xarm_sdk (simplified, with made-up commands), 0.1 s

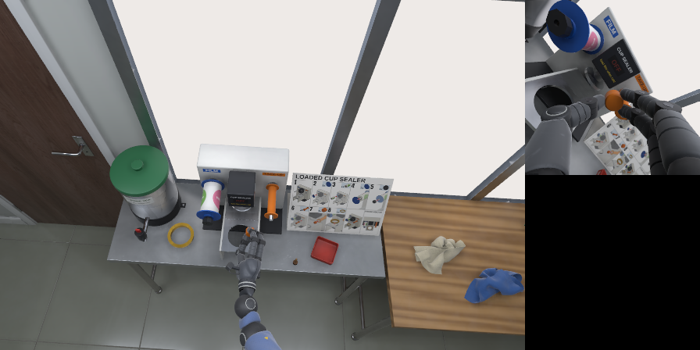R 772 -545 262, 99 3 -14, 13 -57 81, 21, tips 0 -22 176, 15 22 178, -15 20 178. Base. Camera 289 -586 1550, 50 1 -86, 5 -100 3
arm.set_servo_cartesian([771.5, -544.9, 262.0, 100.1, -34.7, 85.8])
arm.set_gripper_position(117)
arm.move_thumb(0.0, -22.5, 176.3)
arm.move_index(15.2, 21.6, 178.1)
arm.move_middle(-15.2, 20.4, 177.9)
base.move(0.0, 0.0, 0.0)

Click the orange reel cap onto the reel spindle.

arm.set_servo_cartesian([781.7, -591.8, 249.3, 90.9, -40.7, 89.0])
arm.set_gripper_position(35)
arm.move_thumb(0.0, -6.8, 170.4)
arm.move_index(15.2, 8.9, 174.1)
arm.move_middle(-15.2, 8.7, 173.9)
